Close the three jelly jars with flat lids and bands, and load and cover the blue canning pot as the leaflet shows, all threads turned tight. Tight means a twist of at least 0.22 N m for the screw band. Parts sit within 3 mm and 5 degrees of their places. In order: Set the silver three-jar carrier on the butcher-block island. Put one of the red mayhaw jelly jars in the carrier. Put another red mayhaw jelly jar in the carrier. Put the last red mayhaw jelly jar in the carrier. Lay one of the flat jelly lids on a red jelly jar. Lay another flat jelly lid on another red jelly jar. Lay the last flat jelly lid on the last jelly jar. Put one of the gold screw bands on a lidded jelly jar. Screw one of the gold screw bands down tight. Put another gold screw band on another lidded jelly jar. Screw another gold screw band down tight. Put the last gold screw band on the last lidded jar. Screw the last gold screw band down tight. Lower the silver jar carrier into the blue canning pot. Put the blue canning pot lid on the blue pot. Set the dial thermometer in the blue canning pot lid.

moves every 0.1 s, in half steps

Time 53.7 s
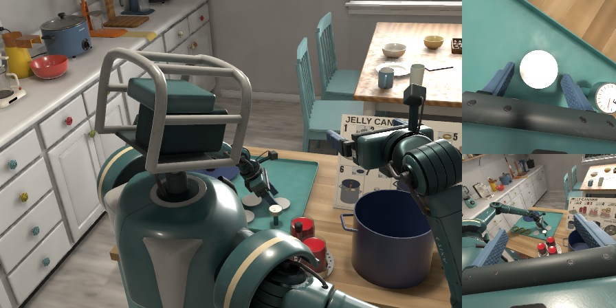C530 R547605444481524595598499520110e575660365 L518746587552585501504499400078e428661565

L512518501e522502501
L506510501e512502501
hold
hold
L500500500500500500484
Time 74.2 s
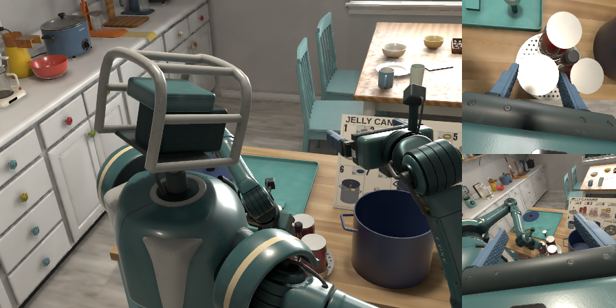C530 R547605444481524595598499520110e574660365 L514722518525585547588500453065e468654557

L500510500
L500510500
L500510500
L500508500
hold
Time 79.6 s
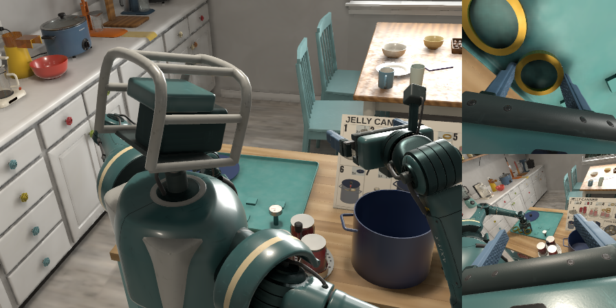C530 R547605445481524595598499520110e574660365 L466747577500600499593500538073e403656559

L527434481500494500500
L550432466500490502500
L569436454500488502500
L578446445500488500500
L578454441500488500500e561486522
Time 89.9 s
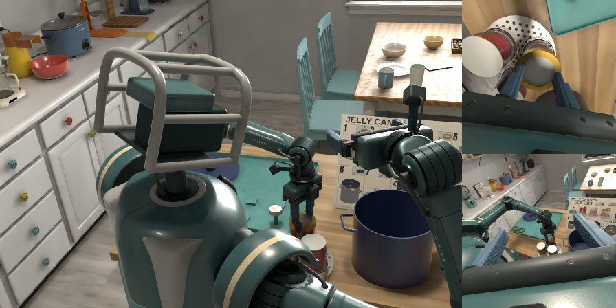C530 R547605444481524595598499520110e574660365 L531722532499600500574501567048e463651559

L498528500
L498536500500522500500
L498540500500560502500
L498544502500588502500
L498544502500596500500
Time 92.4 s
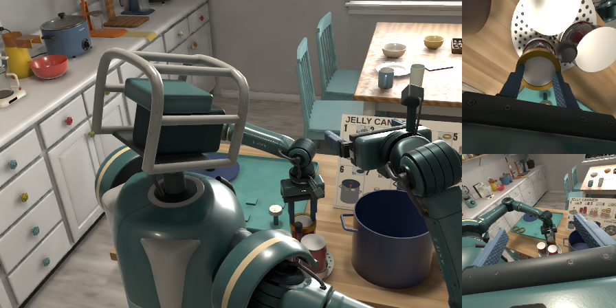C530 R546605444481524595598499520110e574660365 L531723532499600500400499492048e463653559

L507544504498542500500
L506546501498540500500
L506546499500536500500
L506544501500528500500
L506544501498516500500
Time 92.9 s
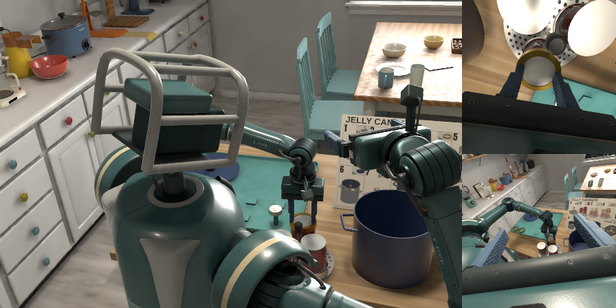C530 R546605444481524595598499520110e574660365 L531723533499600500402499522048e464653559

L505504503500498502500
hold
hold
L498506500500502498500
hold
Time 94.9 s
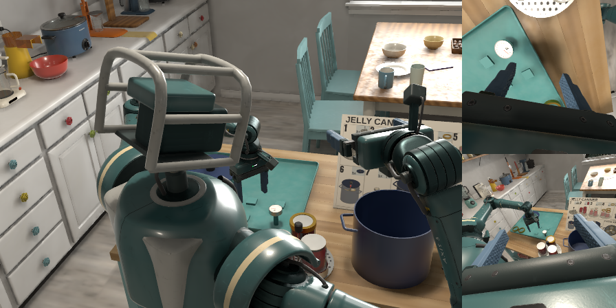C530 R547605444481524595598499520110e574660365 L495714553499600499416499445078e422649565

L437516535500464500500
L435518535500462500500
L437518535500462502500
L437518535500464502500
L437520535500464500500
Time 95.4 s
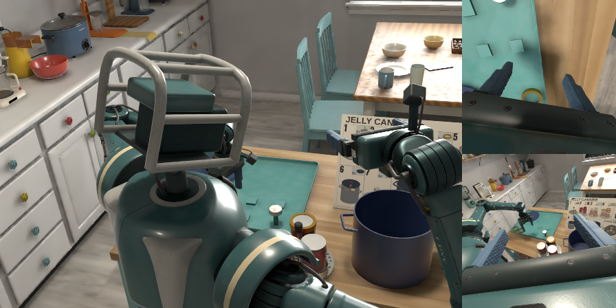C530 R547605444481524595598499520110e574660365 L478719563499600498440498420084e405651560

L435520535500464500500
L437520535500464500500
L439520536500462500500
L437522535502462500500
L437522533502464500500
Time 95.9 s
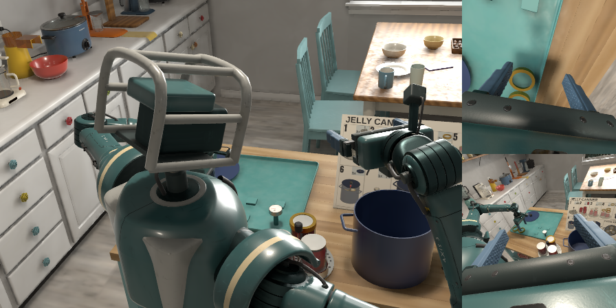C530 R547605444481524595598499520110e574660365 L461724572500600499472499404084e391652553

L439522534500464500500
L439522536500464500500
L439522534500464502500
L439522534500464500500
L439524534500464500500
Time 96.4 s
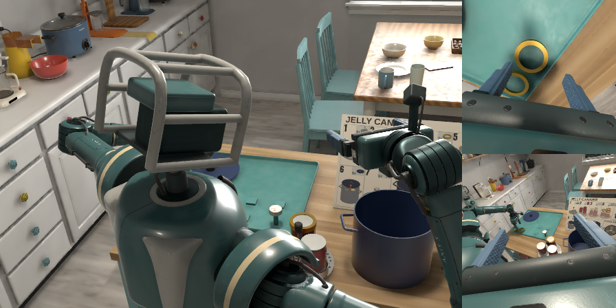C530 R547605444481524595598499520110e574660365 L444731581500600498506498400084e382652547

L439524534500464500500
L437526533500462500500e485504484
L439526534502462500500e488504487
L448526530502468500500e495502493
L456524525500472502500e498500498
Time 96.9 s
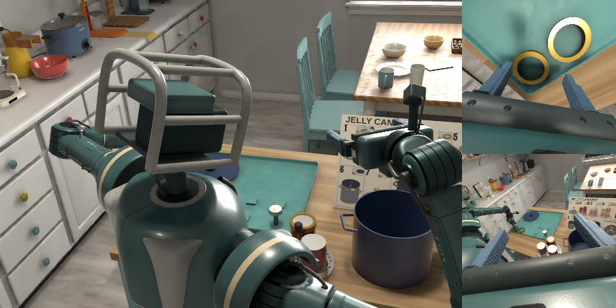C530 R547605444481524595598499520110e575660365 L428738590500600499539499408084e379652543

L474514515500484500500e501504496
hold
hold
hold
L498516498
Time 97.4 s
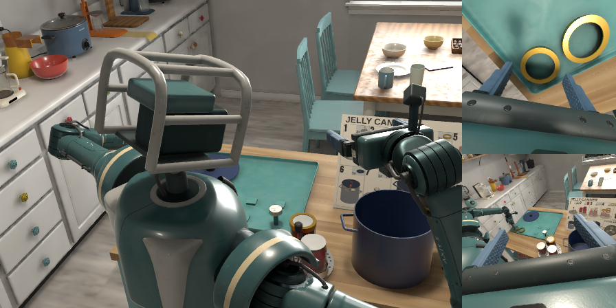C530 R547605444481524595598499520110e574660365 L425739592500600499545499411084e378653543

L499532496502500502500
L499538496
L499534496
L500526498
L500520500
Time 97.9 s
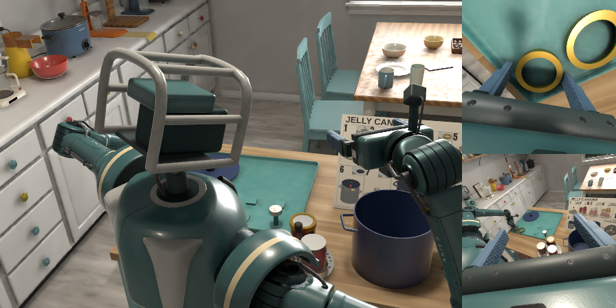C530 R547605444481524595598499520110e574660365 L425748591499600499545500411084e381653545

L500512500
L500504500
hold
L500500500500500500477
hold
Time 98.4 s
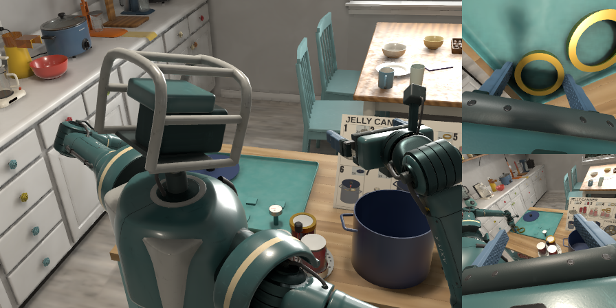C530 R547605444481524595598499520110e574660365 L425749591499600499545500411081e382653546

hold
hold
hold
hold
L500474500500498500500
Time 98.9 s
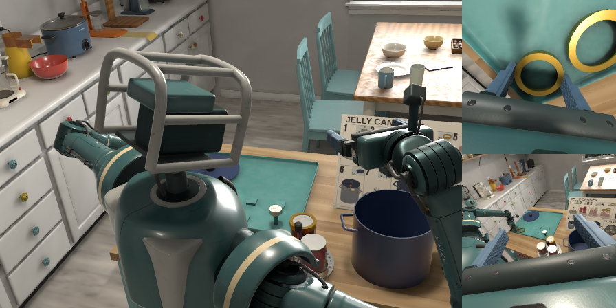C530 R547605444481524595598499520110e574660365 L425749591499600499546500411073e382653546

L505450495500496500500
L525442479500490500500
L548444459500486500500
L565448447500482500500
L575456439498480500500
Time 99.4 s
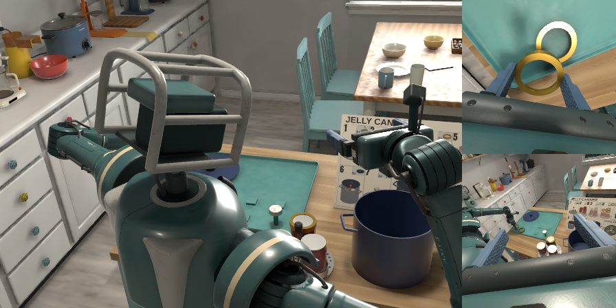C530 R547605444481524595598499520110e574660365 L436734582500600500556500417073e378652542

L578464433498480500500
L580468434500480500500
L580470434500480500500
L580472432498480500500
L581472430498480500500
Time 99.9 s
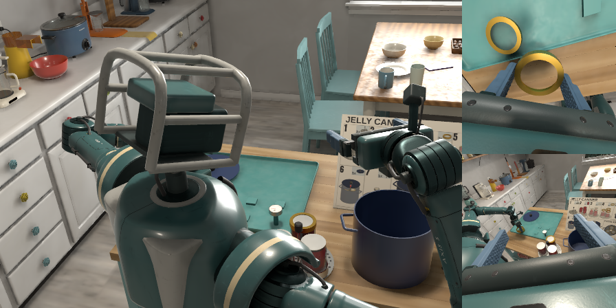C530 R547605444481524595598499520110e574660365 L458725563499600499570500429073e385653549

L580474434500480500500e558498543
L580476432500480500500e570494544
L580478432498480500500e580492544
Re500498500 L580478432498480500500e589490540
L580478432500480500500
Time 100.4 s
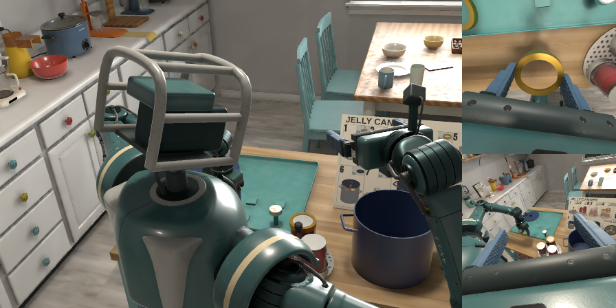C530 R547605444481525595598499520110e574660365 L479719545499600499582501443073e405651560

L582480432500480500500
L582480432500480498500
L583482430498480498500
L583482430498480500500e614488504
L580484434500480500500e611486496
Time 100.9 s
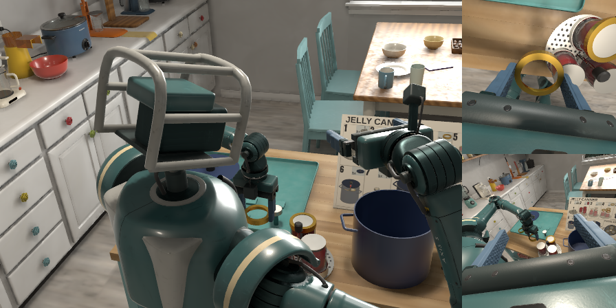C530 R547605444481524595598499520110e574660365 L502714526498600500592501460073e436649565

L575488439500482498500e599490489
L558494449500486498500
L541498464500490500500
L523500480498494500500
hold
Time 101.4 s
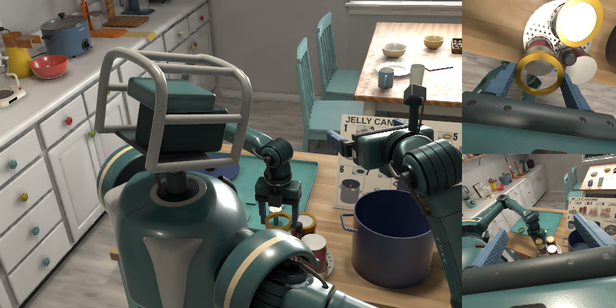C530 R547605444481524595598499520110e574660365 L514712517499600500595501469073e455648562

hold
hold
L500496500
hold
L500512502
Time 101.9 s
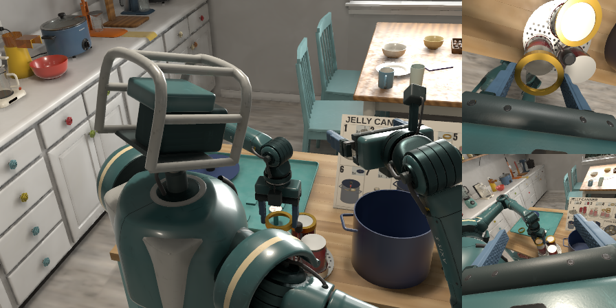C530 R547605444481524595598499520110e574660365 L514712517499600499595501469073e455648562

L498532502
L500540502
L500538500
L500536500
L500532500
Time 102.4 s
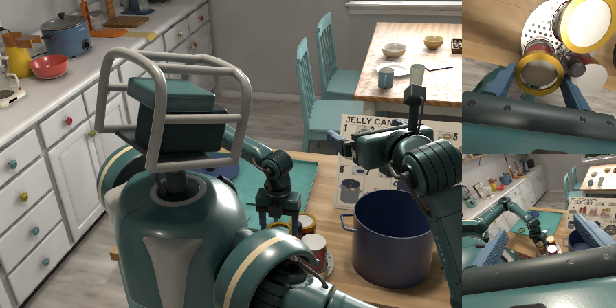C530 R547605444481524595598499520110e574660365 L513722517499600499595501469073e455652562

L500528500
L500522500
hold
hold
hold
L500512500500546500500
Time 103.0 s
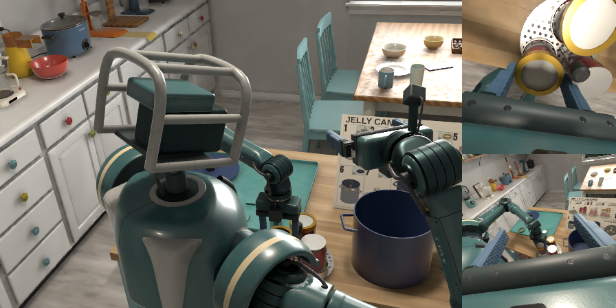C530 R547605444481524595598499520110e574660365 L513724517499600499595501469073e456654562

L500512500500592500500e504494499
L500512500500610500500e504492499
L500512500500612500500e502492500
L500512500500612500500
L498512500500614500500
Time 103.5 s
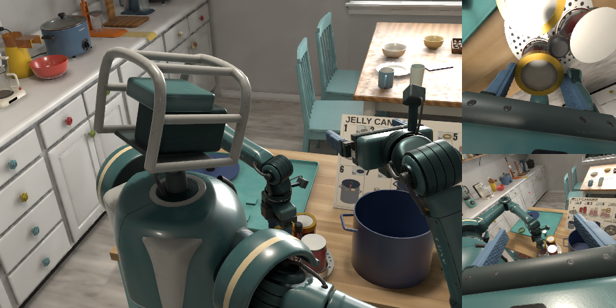C530 R547605444481524595598499520110e574660365 L513725517499600500530500405073e456652562

L498512500500614500500
L498512500500614500500
L498512500500612500500e504498499
L498512500500604500500e502494498
L498506500500566500500
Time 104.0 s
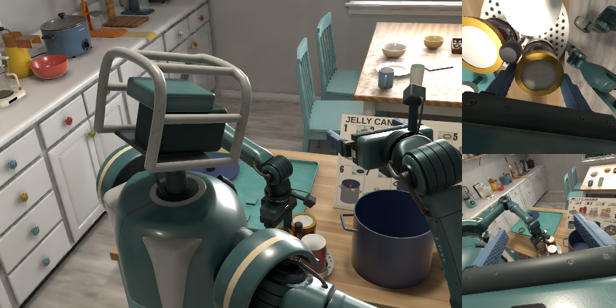C530 R547605444481524595598499520110e574660365 L514725517500600500435500424073e457650562

L498500500500526500510
L498498500500506500508
hold
hold
L500500500500492500500
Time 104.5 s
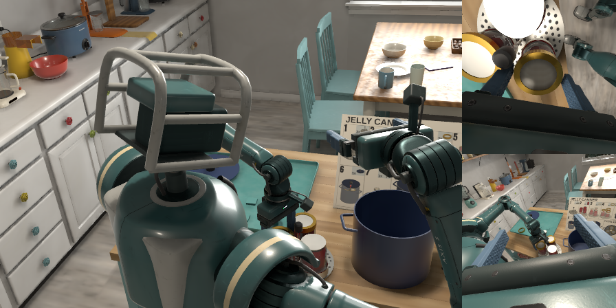C530 R547605444481524595598499520110e574660365 L513725517499600500426500433081e457650562

L500500500500452500500
L500500500500412500500
L500500500500394500500e500502500
L500500500500390500500
L500500500500388500500
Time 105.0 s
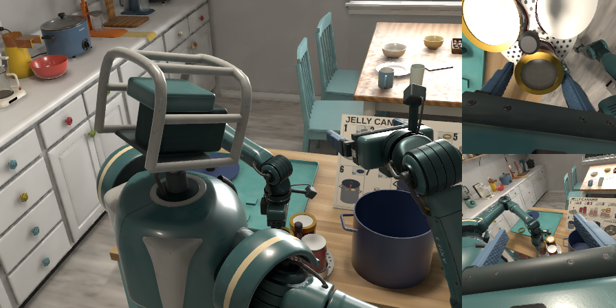C530 R547605444481524595598499520110e574660365 L513725517499600500492500400081e456651562

L500500500500386500500
L500500500500388500500e500504500
L500502500500390500500
L500500500500390500500
L500500500500396500500
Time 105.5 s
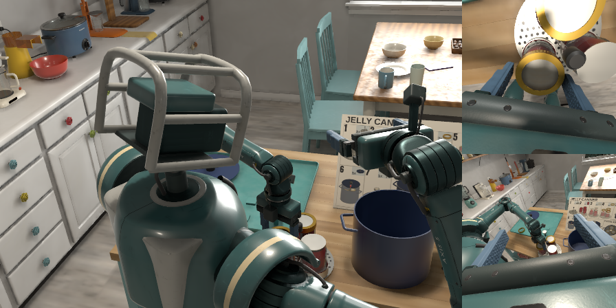C530 R547605444481524595598499520110e574660365 L513725517499600500582501443081e456653562

L500500500500434500500
L500500500500476500500
L500500500
L500500500500502500480
hold
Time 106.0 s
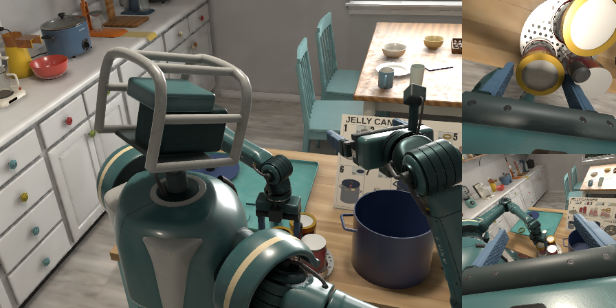C530 R547605444481524595598499520110e574660365 L513725517499600500595501469076e456654562

hold
hold
L500502500
L500506500
L500510500500508500500
L500512500500546500500e504494499
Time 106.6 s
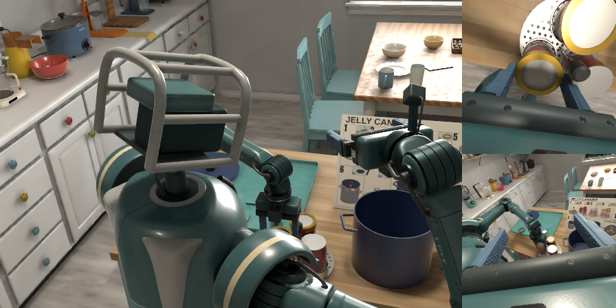C530 R547605444481524595598499520110e574660365 L513725517499600500593501463073e456654562

L500512500500588500500
L500512500500606500500
L500512500500612500500
L500512500500614500500
L500512500500612500500e504494499
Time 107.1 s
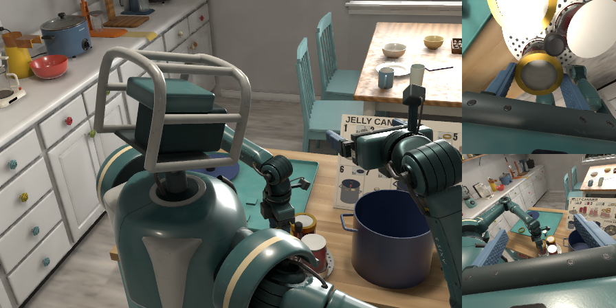C530 R547605444481524595598499520110e574660365 L513725517499600500520500402073e456652562

L500512500500614500500e504492499
L500512500500614500500e505496497
L500512500500612500500e502500498
L500510500500606500500e502502498
L500506500500566500500e502500498
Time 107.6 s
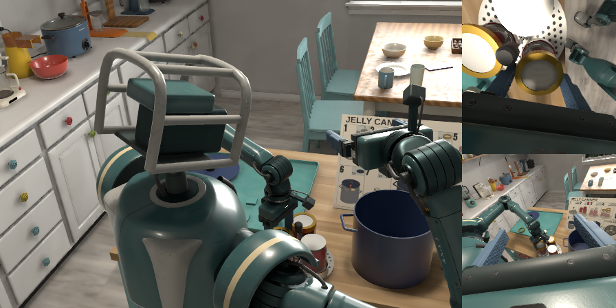C530 R547605444481524595598499520110e574660365 L513725517499600500430499429073e457650562

L500502500500524500510
L500502498500506500508
L500500500
hold
hold
hold
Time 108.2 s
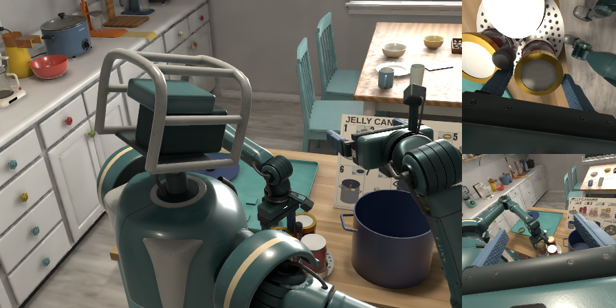C530 R547605444481524595598499520110e574660365 L513725517499600500426499433081e457650562

L500482498
L500466498500492500500
L500474500500454500500
L498494500500412500467
L500500500500392500500e500502500
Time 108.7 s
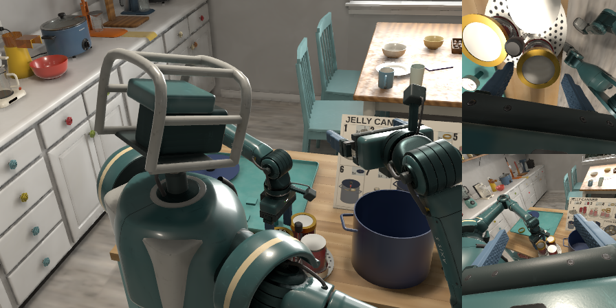C530 R547605444481524595598499520110e574660365 L513720517499600500453499412081e456648562

L500500500500390500500
L500500500500388500500
L500500500500388500500e500502500
L500502500500388500500
L500502500500390500500
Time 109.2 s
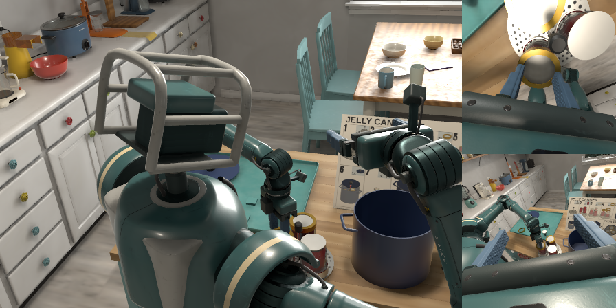C530 R547605444481524595598499520110e574660365 L513720517499600500552500415048e456649562

L500500500500390500500e500500500
L500500500500388500500
L500500500500388500500
L500502500500398500500
L500510500500436500500
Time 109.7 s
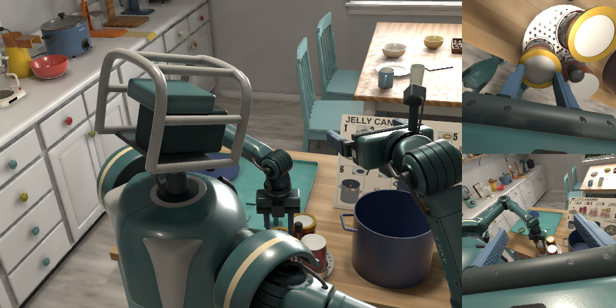C530 R547605444481524595598499520110e574660365 L513721517499600500600501500048e456650562

L500518500500476500500
L500516500
hold
hold
hold
L500516500
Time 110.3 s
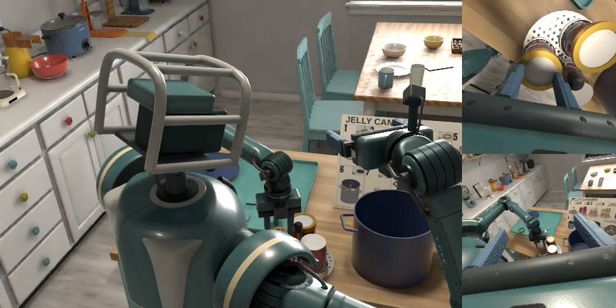C530 R547605444481524595598499520110e574660365 L513722517499600500599501511048e456651562

L500528500
L500536500500522500500
L500538500500560500500
L500538500500588502500
L500540500498596502500
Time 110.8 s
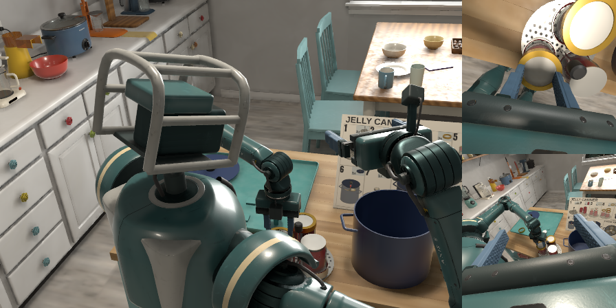C530 R546605444481524595598499520110e574660365 L513722517499600501594501466048e456651562

L498538500498596502500
L498538500500598502500
L498538500500600502500
L498538500498600502500
L498538500500598502500
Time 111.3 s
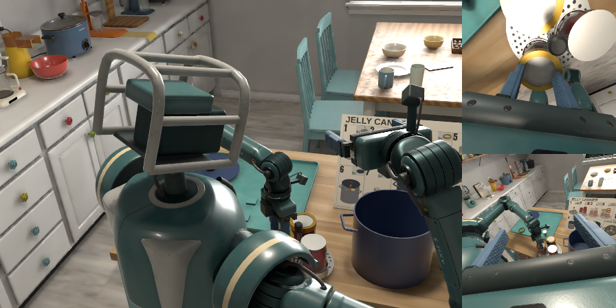C530 R546605444481524595598499520110e574660365 L514722517500600500532500405048e456651562

L496540499500598502500
L496540499499598504500
L496538499499598504500
L496538499500598502500
L496540499500598502500
